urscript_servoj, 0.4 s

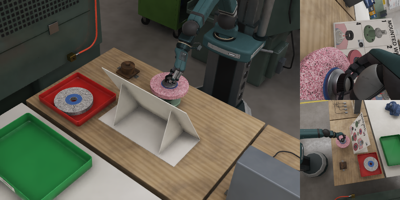R joints -6 26 85 25 -39, 724 56 136, 26 -36 -90, 81 58 0, 40, tips 15 18 125, 21 73 126, 4 73 126. Torso joints 471. Base. Camera 1902 751 1180, -62 -43 -65, -59 81 4
servoj([-0.0976, 0.4620, 1.4756, 0.4330, -0.6798])
rq_move(148)
set_thumb([0.015, 0.018, 0.125])
set_index([0.021, 0.073, 0.126])
set_middle([0.004, 0.073, 0.126])
set_torso([0.471])
set_base([0.000, 0.000, 0.0000])

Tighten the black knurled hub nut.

servoj([-0.0948, 0.4765, 1.4454, 0.4725, -0.6317])
rq_move(193)
set_thumb([0.019, 0.058, 0.110])
set_index([0.020, 0.047, 0.117])
set_middle([0.005, 0.061, 0.121])
set_base([0.000, 0.000, -0.0001])
